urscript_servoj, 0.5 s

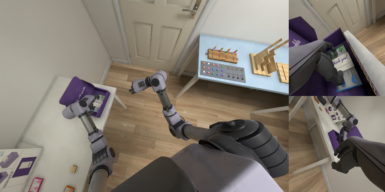R joints 5 -4 118 44 -94 -76, 462 -107 924, 36 20 -91, 7 97 24, 22, tips 15 30 123, 22 67 124, 5 67 124, -11 40 65, -27 38 59. L joints 20 1 83 24 -75 -41, 569 207 829, 0 0 -100, -77 64 0, 35, tips 15 -12 114, 24 -81 115, 5 -44 66, -12 -42 59, -28 -39 53. Torso joints 578. Base. Camera 205 -27 1583, 27 -16 -95, -52 -86 0
servoj([0.0837, -0.0692, 2.0566, 0.7764, -1.6345, -1.3256]) # right
rq_move(197) # right
set_thumb([0.015, 0.030, 0.123]) # right
set_index([0.022, 0.067, 0.124]) # right
set_middle([0.005, 0.067, 0.124]) # right
set_ring([-0.011, 0.040, 0.065]) # right
set_little([-0.027, 0.038, 0.059]) # right
servoj([0.3465, 0.0126, 1.4543, 0.4267, -1.3005, -0.7071]) # left
rq_move(161) # left
set_thumb([0.015, -0.012, 0.114]) # left
set_index([0.024, -0.081, 0.115]) # left
set_middle([0.005, -0.044, 0.066]) # left
set_ring([-0.012, -0.042, 0.059]) # left
set_little([-0.028, -0.039, 0.053]) # left
set_torso([0.578])
set_base([0.000, 0.000, 0.0000])

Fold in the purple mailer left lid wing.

servoj([0.0806, -0.0705, 2.0592, 0.7753, -1.6353, -1.3255]) # right
rq_move(177) # right
set_thumb([0.015, 0.024, 0.124]) # right
set_index([0.022, 0.069, 0.125]) # right
set_middle([0.005, 0.069, 0.125]) # right
set_ring([-0.011, 0.040, 0.066]) # right
set_little([-0.027, 0.038, 0.060]) # right
servoj([0.3243, 0.0145, 1.6853, 0.4134, -1.4925, -0.6199]) # left
rq_move(148) # left
set_thumb([0.015, -0.008, 0.118]) # left
set_index([0.024, -0.084, 0.120]) # left
set_middle([0.005, -0.044, 0.074]) # left
set_ring([-0.011, -0.040, 0.066]) # left
set_little([-0.027, -0.037, 0.060]) # left
set_base([0.000, 0.000, 0.0001])
